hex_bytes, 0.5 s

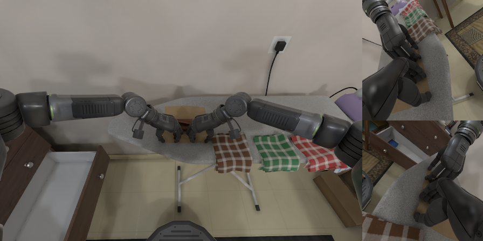R 76 546 364, 0 100 0, -100 0 8, 35, tips 15 21 125, 21 72 126, 4 70 125, -13 70 122, -27 74 109. L -47 546 365, 0 100 0, -100 0 -10, 36, tips 15 -21 124, 21 -72 125, 4 -71 125, -13 -69 122, -28 -72 109. Base. Head 0 49. Camera 1440, 0 76 65, 100 0 0

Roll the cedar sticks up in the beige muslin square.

8038467FB800800800D367F88567F980279F7F980179C8008007888007FE7A18007FD7BF7FD800800800CD77FC7B08068018488038008638018008788017FD863800800800800800800
